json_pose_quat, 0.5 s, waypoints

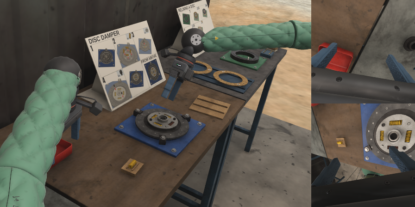R 631 -492 165, 17 48 -86, -2 -87 -49, 110. L 804 -101 145, 0 0 -100, 0 100 0, 110. Camera 406 534 707, 22 -85 -48, -94 -32 12
{"right": {"position": [0.631, -0.492, 0.165], "rotation": [0.252, -0.964, 0.029, -0.080], "gripper": 0.110}, "left": {"position": [0.804, -0.101, 0.145], "rotation": [0.001, 0.000, -1.000, -0.001], "gripper": 0.110}}

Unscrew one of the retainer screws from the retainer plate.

{"right": {"position": [0.617, -0.535, 0.159], "rotation": [0.138, -0.989, 0.012, -0.043]}, "left": {"position": [0.805, -0.103, 0.145], "rotation": [0.000, 0.001, -1.000, -0.001]}}
